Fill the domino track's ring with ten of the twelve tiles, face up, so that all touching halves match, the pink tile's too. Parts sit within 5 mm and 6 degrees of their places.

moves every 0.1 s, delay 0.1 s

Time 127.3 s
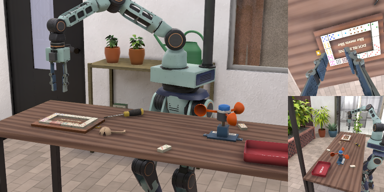C514 R402605718500600500593500464046e464509775

hold
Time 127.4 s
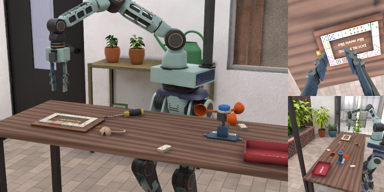C514 R402605718500600500593500464046e464509775

done
